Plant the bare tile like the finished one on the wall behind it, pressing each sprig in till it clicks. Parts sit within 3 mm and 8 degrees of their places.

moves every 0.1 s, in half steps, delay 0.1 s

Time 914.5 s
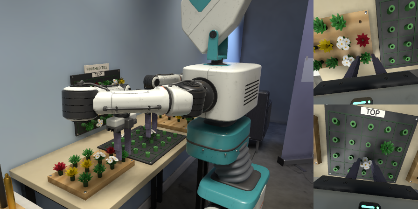C515 R494609517499600500552501585042e546547571 L466610461500600500553500585044e452534388

L500502500500500500497
R501496502500500500507 L500502500
L500502500500500500497
R501496502500500500507
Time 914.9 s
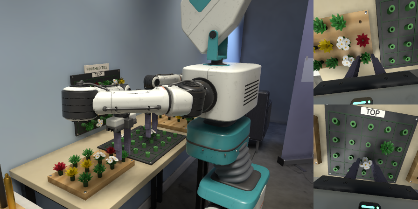C515 R494609517499600500552501585045e546547571 L466610461500600500553500585041e452535388

L500502500500500500497
hold
L500502500500500500497
R501496502500500500507
R501496502500500500510 L500502500500500500497
R501496502500500500507
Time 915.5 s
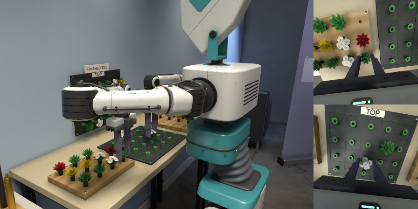C515 R494609517499600500552501585054e546547571 L466610461500600500553500585038e452534388

R500496500 L500498500500500500497
R500480503 L500482500
R501460504 L500460500
R505452514 L501446502500500500497
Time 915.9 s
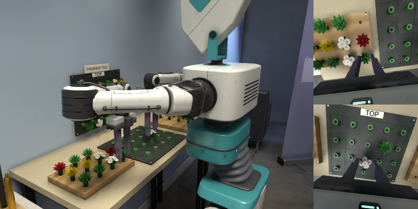C515 R494606517499600500553501585052e547546571 L466607461500600500553500585038e452534388

R511456529 L500446507
R522468556 L498460531
R530480580e558486542 L498474558e482474560
R533492592e567488543 L499486573
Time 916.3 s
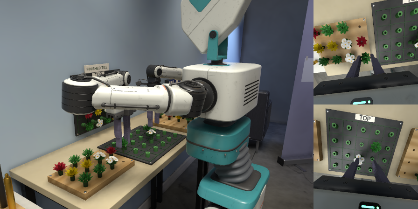C515 R498597526499600500552501585052e551542575 L466597466500600500553500585037e452530390

R536498595 L500494574
R537500594 L500498574
R536500595 L500498574
R536502595 L499500573
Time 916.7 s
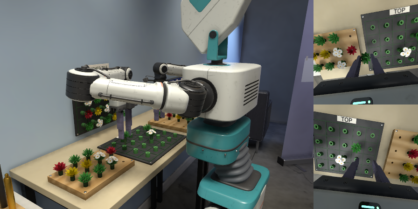C515 R505596547499600499552501585052e568541584 L466596482500600499553501585037e448526408

R535502594 L499500573
R535500594502500499500 L498500574
R536500595 L499500576
R536500595 L500500574
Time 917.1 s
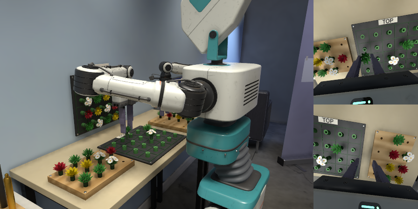C515 R513597567499600500552501585052e583542589 L466596498500600499553501585037e448526424

R535500594e549490506 L499500573
R535500594 L499500573e518496564
R536500595 L499500573
R536500595 L499500576
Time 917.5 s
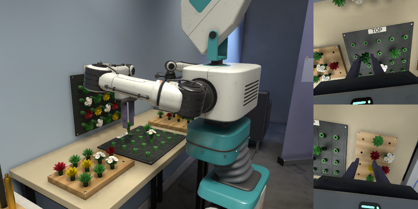C515 R521597588499600499552501585052e594541590 L466596514500600499553501585037e451526439

R535500594 L499502576
R533504585 L499504573
R527508570 L499508566
R515512541 L498512541
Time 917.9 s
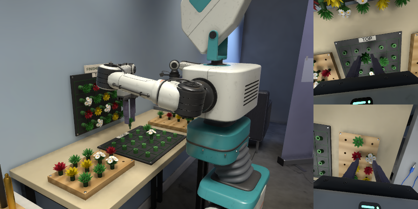C515 R528597608499600499552501585052e600541590 L466596530501600499553501585037e458528455

R505516514 L498514514
L500510500
hold
L500502500
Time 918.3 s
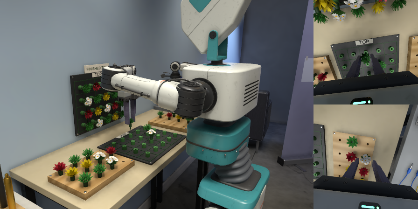C515 R529600611499600500552500585052e601542590 L466599534500600500553500585037e460530459

hold
hold
hold
R498522501500500500497 L500516500
R498542501 L500532500
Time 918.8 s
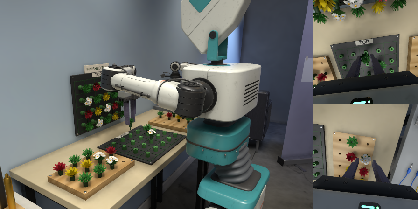C515 R529599611499600500552500585052e601542590 L466599534500600500553500585037e460530459

R500548500 L500538500e499510498
R500540500 L500534500
R500526500500500500497 L500532500
R500512500 L500532500
